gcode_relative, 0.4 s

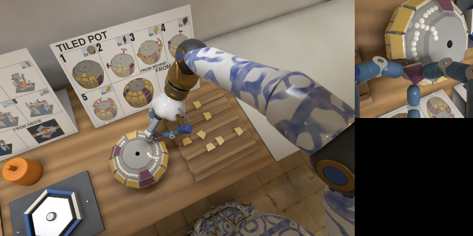R 552 179 138, -22 48 -85, 58 77 27, 28, tips 0 -24 133, 18 10 133, -19 10 133. Base. Camera 357 241 713, 34 -22 -91, -44 -90 5

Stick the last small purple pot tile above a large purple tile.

G91 G1 X-1.5 Y11.4 Z-10.1 A0.9 B-0.2 C-0.8 S13.5
